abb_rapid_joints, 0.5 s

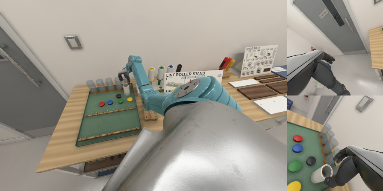R joints 37 22 30 75 19 -83 -30, 532 -515 144, 0 0 -100, 100 -6 0, 61, tips 15 9 124, 21 84 125, 4 85 125. L joints 104 56 -50 98 78 -109 35, 458 334 529, 0 0 -100, -100 0 0, 96, tips 15 12 123, 21 -106 124, 4 -106 125. Torso joints 420. Base. Head -58 46. Camera 78 -68 618, 37 -59 -72, -85 -53 0
T_ROB_R: MoveAbsJ [37.5,21.9,30.0,75.0,18.8,-83.2,-30.1], vmax, fine, tool0;
T_ROB_R: g_MoveTo 60.5;
T_ROB_R: Set_thumb [14.9,9.1,124.3];
T_ROB_R: Set_index [21.4,84.4,125.4];
T_ROB_R: Set_middle [4.0,84.8,125.0];
T_ROB_L: MoveAbsJ [104.4,55.9,-50.2,97.8,77.8,-109.3,34.9], vmax, fine, tool0;
T_ROB_L: g_MoveTo 96.0;
T_ROB_L: Set_thumb [15.1,12.0,123.1];
T_ROB_L: Set_index [21.2,-105.7,124.2];
T_ROB_L: Set_middle [4.1,-106.2,125.3];
Set_torso [419.5];
Set_base [0.0,0.0,0.0];
Set_head [-58.1,45.8];

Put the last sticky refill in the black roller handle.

T_ROB_R: MoveAbsJ [35.3,21.1,30.3,71.2,19.1,-77.7,-31.7], vmax, fine, tool0;
T_ROB_R: g_MoveTo 60.8;
T_ROB_R: Set_thumb [14.9,8.8,124.3];
T_ROB_R: Set_index [21.4,84.6,125.4];
T_ROB_R: Set_middle [4.0,85.0,125.0];
